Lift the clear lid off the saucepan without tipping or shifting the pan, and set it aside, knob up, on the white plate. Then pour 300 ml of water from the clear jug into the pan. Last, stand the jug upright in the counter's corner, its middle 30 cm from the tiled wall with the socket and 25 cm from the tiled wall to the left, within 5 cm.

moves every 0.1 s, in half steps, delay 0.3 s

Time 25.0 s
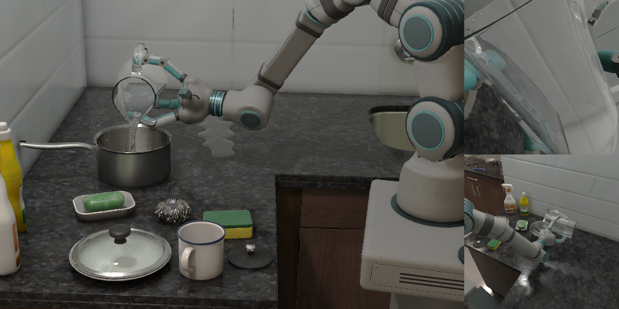C524 R445656692403496525523446581127t500435678i567537679m426525678e565575636

hold
hold
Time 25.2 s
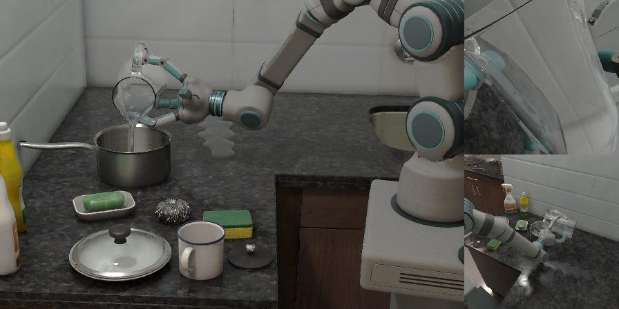C524 R445656692403496525523446581127t500435678i567537679m426525678e565575636

hold
hold
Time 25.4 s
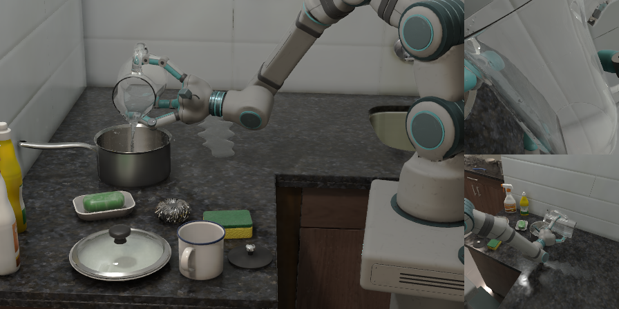C524 R445656692403496525523446581127t500435678i567537679m426525678e565575636

hold
hold
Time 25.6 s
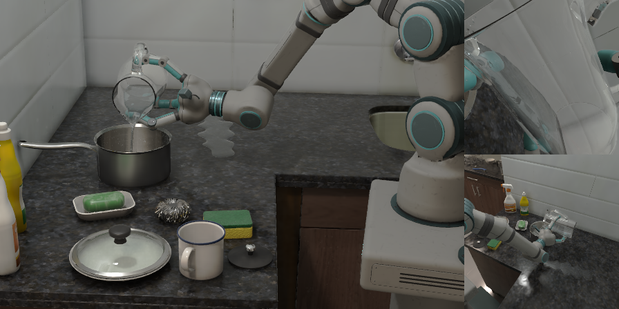C524 R445656692403496525523446581127t500435678i567537679m426525678e565575636

hold
R500498500498500501500
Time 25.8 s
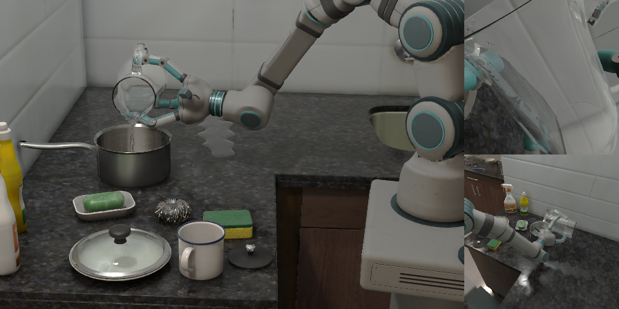C524 R445656692403496525523446581127t500435678i567537679m426525678e565575636

R501500502494500501500
R502506504487500499500
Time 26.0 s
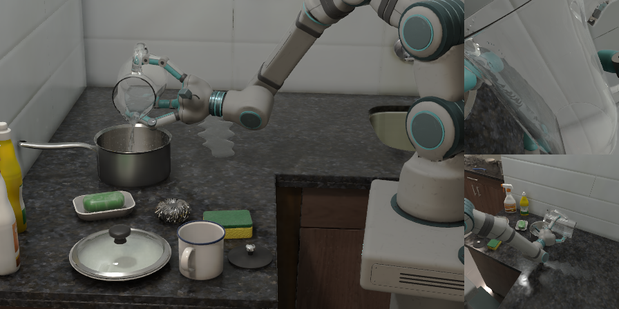C524 R445656692403496525523446581127t500435678i567537679m426525678e565575636

R501508506481500502500
R501512506477500501500
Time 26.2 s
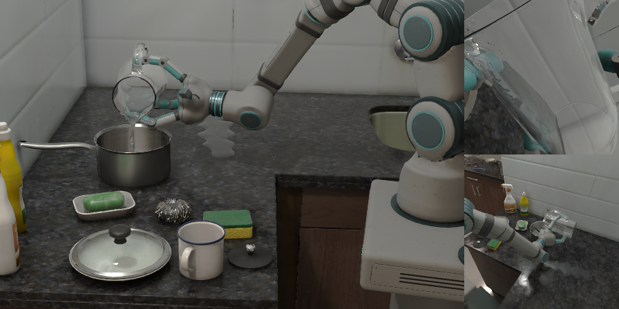C524 R445657692403496525523449583126t500435678i567536679m426524678e565575636

R501510508472500501500
R501506506470500502500
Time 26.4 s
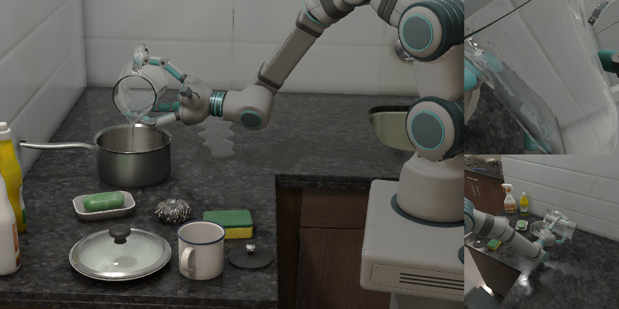C524 R445658693403498525523456587126t500435678i567536679m426524678e565575636

R500504504468500503500
R500498504468500503500
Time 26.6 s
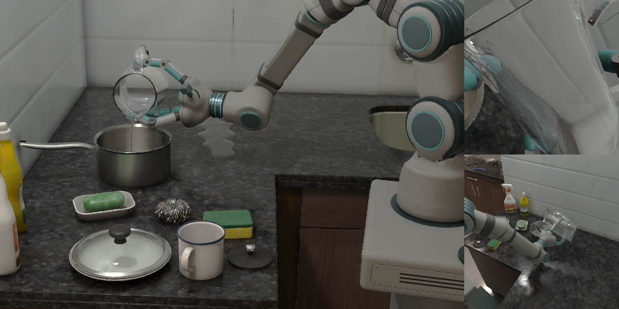C524 R445660694403500525524466591126t500435678i567537679m426525678e565575637

R501494506468500501500
R502488510466500502500
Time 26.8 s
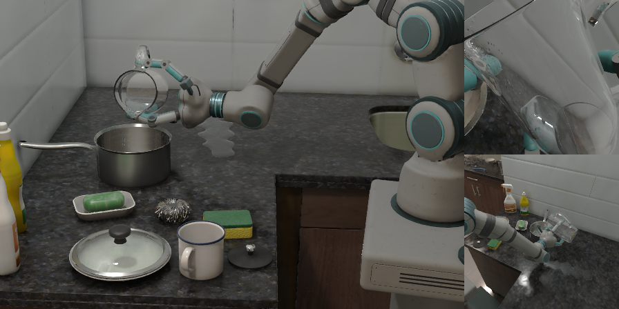C524 R445661694403503525524479595126t500436678i567537679m426525678e565575637

R502484514468500501500
R502490510480500500500
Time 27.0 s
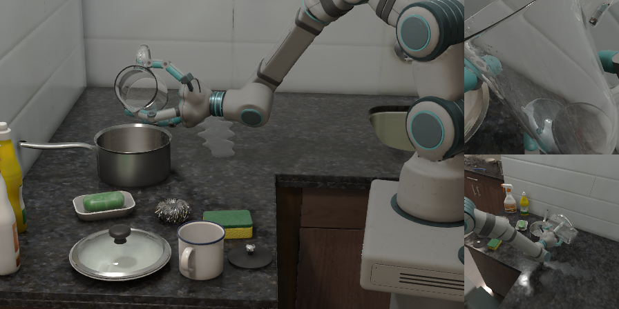C524 R445661695403505524524492597126t500436678i567537679m426525678e565574637

hold
hold
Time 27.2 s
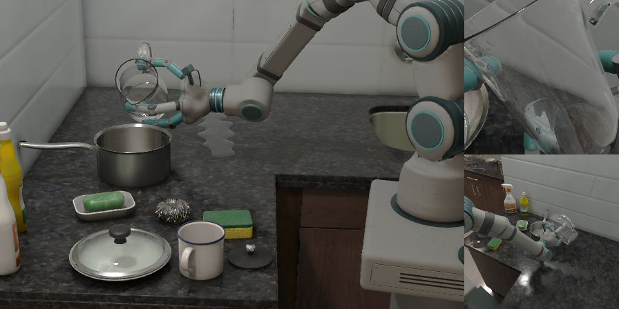C524 R446660697403508523524506597126t500436678i567538679m426525678e566573636

Rt500511499i469482496m539495497
R500494500
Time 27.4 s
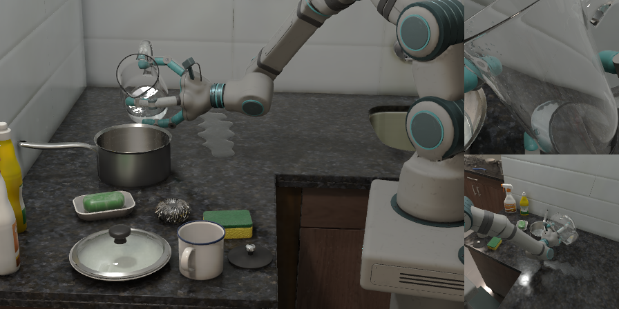C524 R446660697403509523524509597126t500437678i567538679m426525678e566572636

hold
R500494500
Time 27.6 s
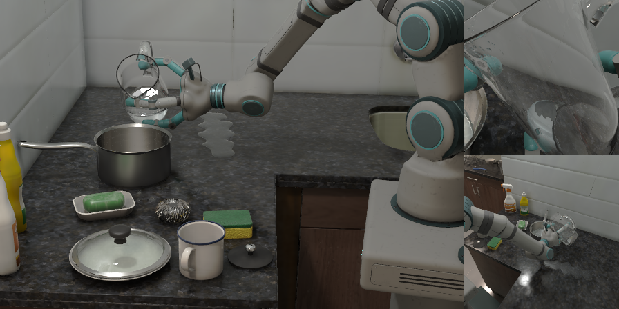C524 R446660697403509523524509597126t500437678i567538679m426525678e566572636

R500494500
hold
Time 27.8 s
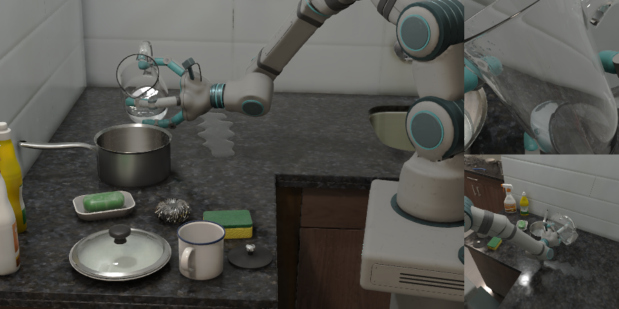C524 R446659697403509523524509597126t500437678i567538679m426525678e566572636

R500494500
hold
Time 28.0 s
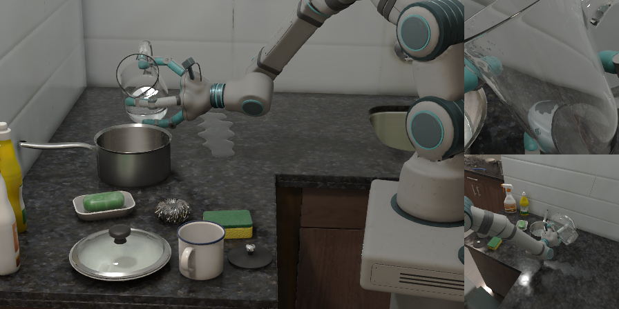C524 R446659697403509523524509597126t500437678i567538679m426525678e566572636

hold
hold
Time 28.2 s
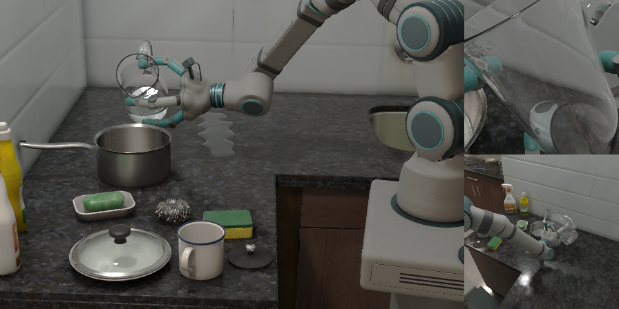C524 R446659697403509523524509597126t500437678i567538679m426525678e566572636

hold
hold
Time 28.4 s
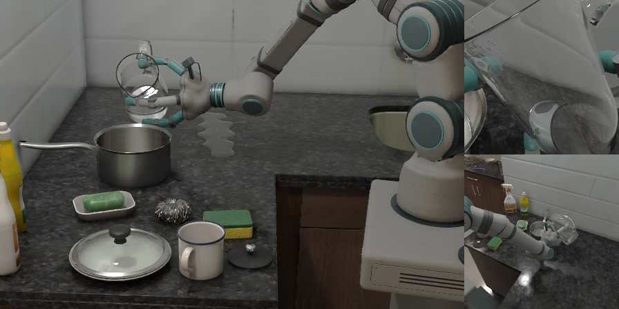C524 R446659697403509523524509597126t500437678i567538679m426525678e566572636

hold
hold
